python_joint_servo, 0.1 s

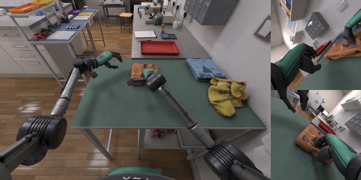R joints 26 14 -35 101 -8 -66 38, 573 -61 920, 32 0 -95, 95 4 32, 14, tips 15 35 122, 21 62 124, 4 66 125, -13 64 122, -28 66 109. L joints 43 12 -8 57 90 -54 -77, 679 106 974, 43 -56 -71, -43 56 -71, 30, tips 15 -24 124, 21 -69 125, 4 -70 125, -12 -70 121, -27 -72 109. Torso joints 316. Base. Head 0 45. Camera 106 0 1370, 67 0 -75, 0 -100 0
right.servo_j([0.454, 0.237, -0.619, 1.757, -0.147, -1.144, 0.666])
right.gripper.move(0.014)
right.move_thumb(0.015, 0.035, 0.122)
right.move_index(0.021, 0.062, 0.124)
right.move_middle(0.004, 0.066, 0.125)
right.move_ring(-0.013, 0.064, 0.122)
right.move_little(-0.028, 0.066, 0.109)
left.servo_j([0.748, 0.202, -0.137, 0.991, 1.564, -0.940, -1.345])
left.gripper.move(0.030)
left.move_thumb(0.015, -0.024, 0.124)
left.move_index(0.021, -0.069, 0.125)
left.move_middle(0.004, -0.070, 0.125)
left.move_ring(-0.012, -0.070, 0.121)
left.move_little(-0.027, -0.072, 0.109)
torso.move(0.316)
base.move(0.000, 0.000, 0.000)
head.move(0.000, 0.785)

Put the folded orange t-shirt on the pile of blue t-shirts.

right.servo_j([0.436, 0.243, -0.622, 1.760, -0.189, -1.097, 0.692])
right.gripper.move(0.000)
right.move_thumb(0.018, 0.057, 0.113)
right.move_index(0.020, 0.049, 0.120)
right.move_middle(0.004, 0.058, 0.122)
right.move_ring(-0.013, 0.061, 0.122)
right.move_little(-0.028, 0.063, 0.109)
left.servo_j([0.748, 0.202, -0.137, 0.992, 1.564, -0.940, -1.344])
left.move_thumb(0.015, -0.025, 0.124)
left.move_index(0.021, -0.070, 0.125)
left.move_little(-0.028, -0.071, 0.109)
head.move(0.000, 0.784)
